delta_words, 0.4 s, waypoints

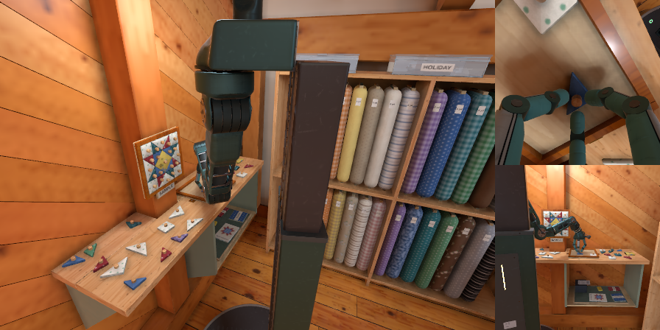R -191 597 1020, 0 100 0, -1 0 -100, 23, tips 0 -21 152, 16 10 151, -17 10 151. Base. Camera 635, 0 42 91, 100 -1 0

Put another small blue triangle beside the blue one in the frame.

R left 7 up 28 near 24 tipleft 1 open 11t500495501i506504502m495503502 B500500500
